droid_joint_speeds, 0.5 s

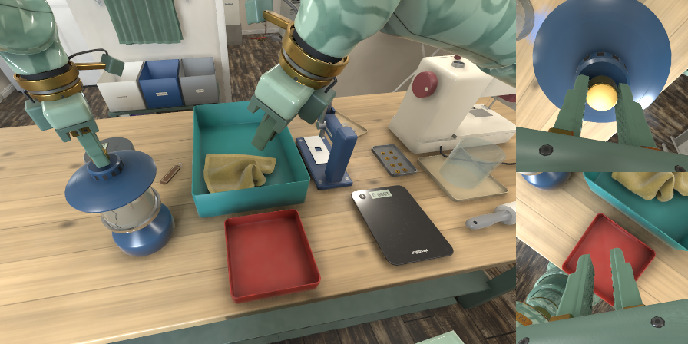R joints 103 42 -72 124 -120 107 7, 401 -101 333, 28 27 -92, 69 -73 0, 18. L joints 136 21 -140 89 155 -77 173, 506 176 267, 0 0 -100, -93 -36 0, 27. Torso joints 395. Base. Head -14 46. Camera 126 -20 553, 67 -17 -72, -25 -97 0

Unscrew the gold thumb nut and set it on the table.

[0.00, 0.00, 0.00, 0.00, 0.00, 0.00, 0.00, 0.84, -0.01, 0.00, 0.01, -0.01, 0.01, 0.00, -0.01, 0.66, 0.000, 0.000, 0.000, 0.000, 0.00, 0.00]
